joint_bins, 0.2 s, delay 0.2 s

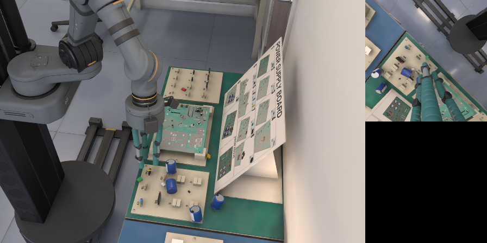R joints -17 55 16 120 -25 43 56, 453 -194 877, 1 -20 -98, -100 6 -3, 32. Torso joints 669. Base. Camera 655 -861 1775, -10 67 -73, 99 15 0

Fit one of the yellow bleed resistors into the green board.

127 124 128 131 117 125 116 64 128 128 128 128
